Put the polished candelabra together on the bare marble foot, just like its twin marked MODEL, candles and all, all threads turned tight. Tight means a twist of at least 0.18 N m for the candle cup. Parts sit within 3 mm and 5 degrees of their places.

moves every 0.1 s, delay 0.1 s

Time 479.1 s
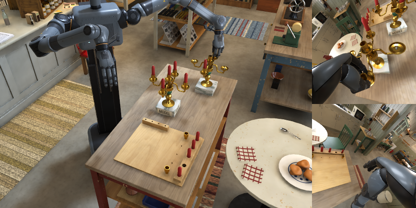C540 R444697543499600500529500404096t517487622i529606623m506607625r482607621e352673580 L606741684499597524496476597021t517473624i525436625m506435624r487460561e530654710

L498501502500553499500t500491498m500504499r500499497
L498501502500554499500i500505498m500503499
L498500503500554498500t499492498
L498501503500554498500t499493498i500504499m500502499r500499499
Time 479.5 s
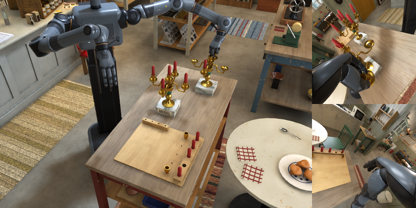C540 R444697543499600500529500404096t517487622i529606623m506607625r482607621e352673580 L605741685520597516567475570021t517473624i525436625m506435624r487459558e534664705

L499501503500554499500r500498499
L499500503500554499500t500491498
L500500502500553498500t500490498
L501500502500554498500
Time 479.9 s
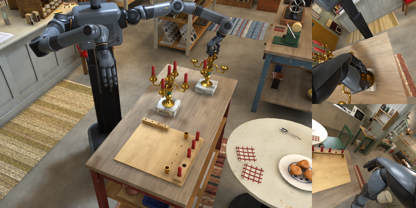C540 R444697543499600500529500404096t517487622i529606623m506607625r482607621e352673580 L605741685528596496596472499021t516473623i525436625m506435624r486457556e535667702

L501500502500554498500
L502500501499554498500m500503499
L502500501499554498500
L502500501499554498500
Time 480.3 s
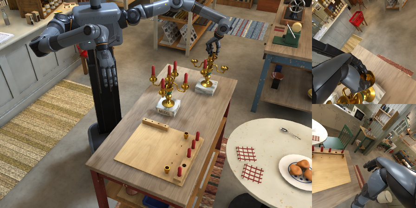C540 R444697543499600500529500404096t517487622i529606623m506607625r482607621e352673580 L606741685519595475564469430021t517472623i525436625m506434624r486457556e533661704

L502500500499554497500
L503500499499554497500t500493498
L502500499499554497500e489485515
L502500499499554498500
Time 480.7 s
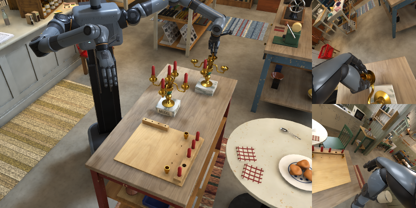C540 R444697543499600500529500404096t517487622i529606623m506607625r482607621e352673580 L606741685498595468492468406021t516472623i525436625m506434624r486457556e530652708

L502500498499554498500t500492498
L501500498499553498500t500491498i500505498
L501499498498551498500t500490498
L501499498498544498500
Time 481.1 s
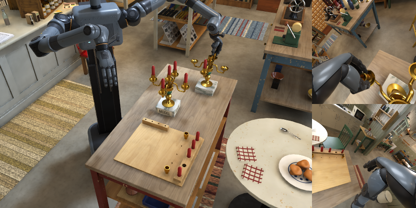C540 R444697543499600500529500404096t517487622i529606623m506607625r482607621e352673580 L606741684478595479425469441021t516473623i525436625m506434624r486457556e526648714

L500499499499534498500t501488497i500505499m500504499
L500499500499519498500
L501500501499506499500
Lt500489497
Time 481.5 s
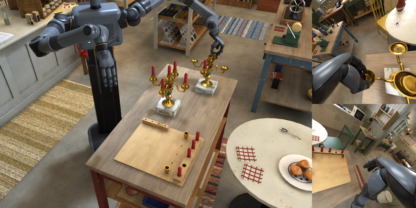C540 R444697543499600500529500404096t517487622i529606623m506607625r482607621e352673580 L606741684473596491405472485021t517473623i525436625m506435624r486457556e524647717

hold
L500499501500500500500t500492498i500504499m500502499
Lt500497500i500501500m500501500
L500500501500498501500t500501500i500499500m500499500
L500500501500487501500t500501500i500499500
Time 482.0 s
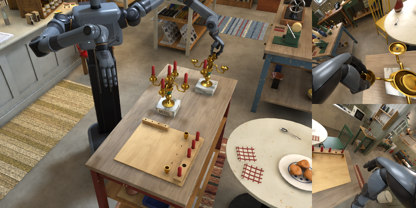C540 R444697543499600500529500404096t517487622i529606623m506607625r482607621e352673580 L606741684473596491405472486022t517473624i525436625m506435624r486457556e524647717

L500500502500474501500t500501500i500498500m500498500
L499500502501462501500t500502500i500497500m500497500
L499500502501455502500t500505500i501492500m500494500r500501502
L499500502501451502500i501494500r500501505
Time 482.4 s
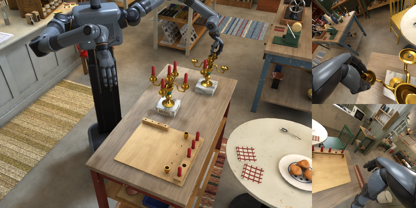C540 R444697543499600500529500404096t517487622i529606623m506607625r482607621e352673580 L606741685476595481417470453026t517476624i525434625m506433624r486457556e525647715

L498500501501449502500t500502500r500501505
L498500501501448502500m500499501r500501505
L497500500501449502500r500501505
L497500500502449502500r500501504
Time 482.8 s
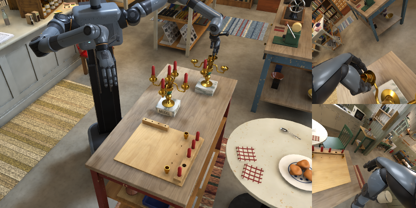C540 R444697543499600500529500404096t517487622i529606623m506607625r482607621e352673580 L606741685493595468473468409035t517479624i526428625m506428624r487458562e528651710

L497500499502448502500r500501503
L497501499501448502500r500501502
L498500499501449502500
L498500499501449502500
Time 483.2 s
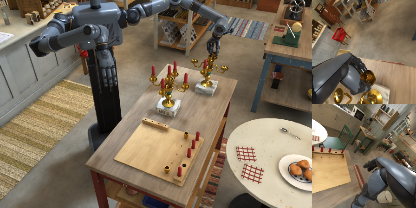C540 R444697543499600500529500404096t517487622i529606623m506607625r482607621e352673580 L606741685514595472547468417035t517479624i526428625m506428625r487460566e532658705

L498500499501449501500
L498500499501449501500
L499500498501449502500e502509494
L499500497501449502500
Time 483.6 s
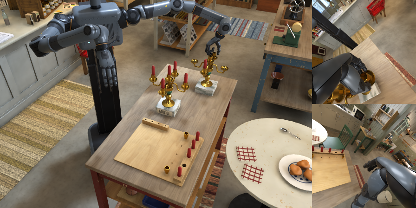C540 R444697543499600500529500404096t517487622i529606623m506607625r482607621e352673580 L605741685528595489592470475035t517479624i526428625m506428625r487460567e535665702

L500499496501448501500
L500500499501448501500
L501499499500449501500
L501499499500449501500
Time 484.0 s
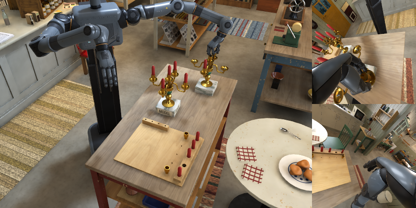C540 R444697543499600500529500404096t517487622i529606623m506607625r482607621e352673580 L605741684524596511583473548035t517479624i526428625m506428625r487460567e535666703

L501500499501449501500
L501500499501449501500
L502499499500449501500
L502499500501448501500
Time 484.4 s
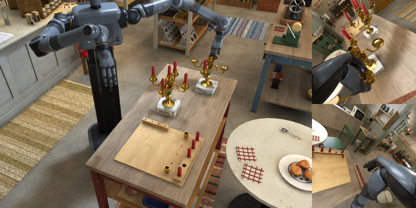C540 R444697543499600500529500404096t517487622i529606623m506607625r482607621e352673580 L606741684507597524526475593035t517479624i526428625m506428625r487460567e532658708

L502500500501448501500
L502500500501449501500
L502499501501451501500
L501499501501457500500
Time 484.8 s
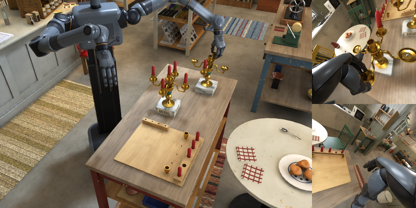C540 R444697543499600500529500404096t517487622i529606623m506607625r482607621e352673580 L606741684485597521452474584035t517479624i526428625m506428625r487460567e528649711

L501499500500465500500e493490502
L500499500500480500500
hold
L500500500
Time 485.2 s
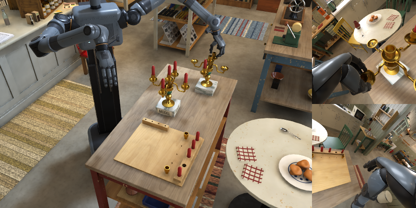C540 R444697543499600500529500404096t517487622i529606623m506607625r482607621e352673580 L606741684476597511418474550035t517479624i526428625m506428625r487460567e525645712

L500501500500500500500
hold
Lt500496500i500503500m500503500
Lt500494500i499505500m500506500
